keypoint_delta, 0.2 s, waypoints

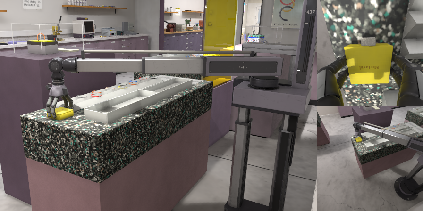R -502 487 1512, 0 100 0, 50 0 87, 89, tips 18 -55 148, 18 50 147, -18 50 147, -18 -54 147. Camera 1362, 0 28 96, 100 -1 0

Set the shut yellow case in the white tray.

R500474500508501513492501487t500514501i500476498m500475499r500529499
